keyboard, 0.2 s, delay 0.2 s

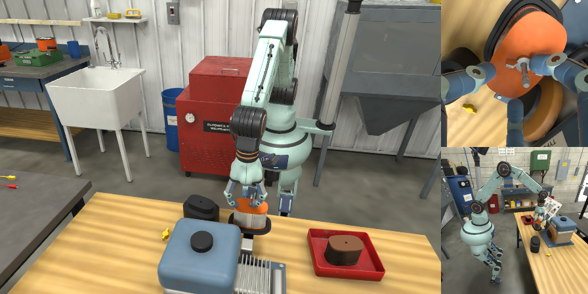R 75 541 611, 1 100 1, -11 1 -99, 43, tips 0 -29 147, 30 7 147, -24 15 146. Base. Camera 740, 0 51 86, 100 -1 0

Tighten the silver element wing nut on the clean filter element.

> d6 w11 e2 x1 index -1 1 0
